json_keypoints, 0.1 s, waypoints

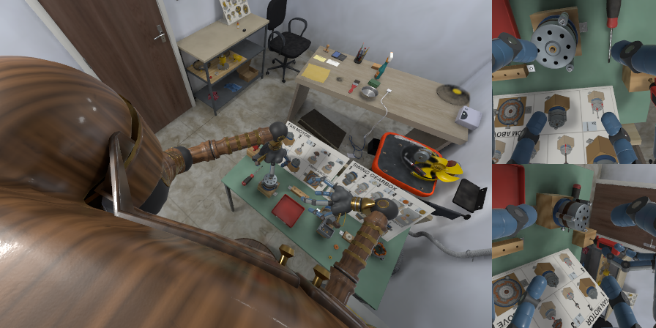R 502 -88 296, -2 79 -62, 70 45 56, 116, tips 0 -68 179, 67 0 179, 0 68 179, -67 0 179. L 575 168 259, 0 0 -100, -47 88 0, 115, tips 0 68 179, 67 0 179, 0 -67 179, -68 0 178. Base. Camera 93 35 1138, 41 25 -88, 51 -86 0
{"right": {"points": [503.8, -182.4, 370.0, 454.2, -118.5, 258.2, 549.2, -57.2, 334.1], "thumb": [0.0, -67.9, 179.0], "index": [67.4, 0.0, 178.8], "middle": [-0.1, 67.8, 178.8], "ring": [-67.4, 0.0, 178.8]}, "left": {"points": [575.1, 168.5, 378.8, 543.4, 227.9, 258.7, 607.2, 108.6, 259.0], "thumb": [0.0, 67.8, 178.5], "index": [67.0, 0.3, 178.9], "middle": [0.2, -67.1, 178.6], "ring": [-67.7, -0.3, 178.4]}, "base": [0.0, 0.0, 0.000]}

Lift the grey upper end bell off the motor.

{"right": {"points": [503.2, -182.1, 370.4, 453.5, -118.2, 258.7, 549.4, -57.2, 333.9], "thumb": [0.0, -67.8, 179.0], "index": [67.6, 0.0, 179.3], "middle": [0.0, 67.6, 179.2], "ring": [-67.6, 0.0, 179.2]}, "left": {"points": [547.5, 137.1, 286.8, 511.1, 194.4, 166.8, 583.8, 79.8, 166.8], "thumb": [0.0, 68.0, 178.6], "index": [67.4, 0.3, 178.9], "middle": [0.2, -67.4, 178.7], "ring": [-68.1, -0.3, 178.4]}, "base": [-0.4, 0.1, 0.000]}
